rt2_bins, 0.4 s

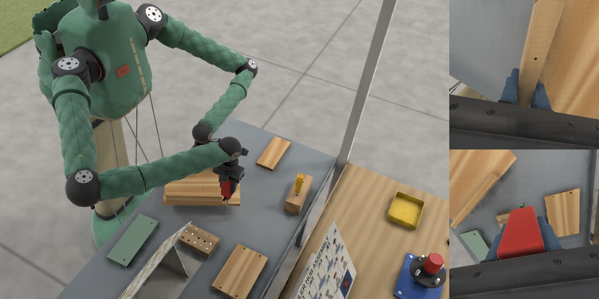R 749 -198 303, 0 1 -100, 100 -2 0, 42. L 502 18 93, -1 2 -100, 48 -88 -2, 18. Base. Camera 1259 -1173 1612, -34 62 -71, 87 49 2

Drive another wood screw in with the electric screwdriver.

0 128 128 128 128 128 128 181 128 128 102 128 128 128 255 128 128 128
